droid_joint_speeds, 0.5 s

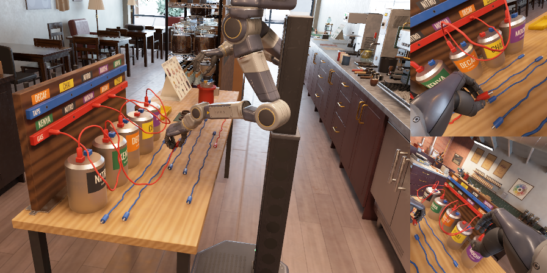R joints -22 -51 67 129 104 -65 -61, 284 -272 398, 37 31 -88, 78 40 48, 26, tips 15 27 124, 21 67 125, 4 67 125, -13 68 122, -28 70 109. L joints -29 -25 0 100 -1 -31 24, 324 45 140, 2 -28 -96, -98 17 -8, 11, tips 16 -36 124, 21 -62 126, 4 -61 124, -12 -57 122, -28 -58 109. Torso joints 826. Base. Camera 14 1386 734, 13 -92 -37, -99 -16 4

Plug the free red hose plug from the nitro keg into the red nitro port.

[0.00, 0.00, 0.00, 0.00, 0.00, 0.00, 0.00, 0.73, 0.000, 0.000, 0.000, 0.000, 0.000, 0.000, 0.000, 0.000, 0.000, 0.000, 0.000, 0.000, 0.000, 0.000, 0.000, 0.35, -0.06, 0.00, 0.33, -0.01, -0.26, 0.40, 1.00, 0.000, 0.000, 0.000, 0.000, 0.000, 0.000, 0.000, 0.000, 0.000, 0.000, 0.000, 0.000, 0.000, 0.000, 0.000, 0.000, 0.000, 0.000, 0.000]
